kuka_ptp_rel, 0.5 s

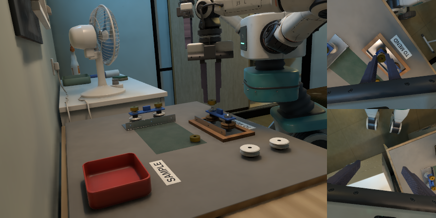R joints 131 10 -94 85 -50 97 -104, 372 8 253, 0 0 -100, 0 100 0, 128. L joints 29 107 -16 130 110 -91 120, 288 391 98, 0 0 -100, -100 5 0, 25. Torso joints 217. Base. Camera 295 1189 273, 17 -95 -24, -98 -16 -8

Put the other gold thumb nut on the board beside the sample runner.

R: PTP_REL {A1 0.04, A2 -0.03, A3 0.03, A4 -0.19, A5 0.05, A6 0.14, A7 -0.09}
L: PTP_REL {A1 -12.09, A2 -3.07, A3 13.61, A4 -4.69, A5 -0.92, A6 -3.28, A7 3.00}
L: GRIP(0.0)
SET_torso({t1 -1.0})
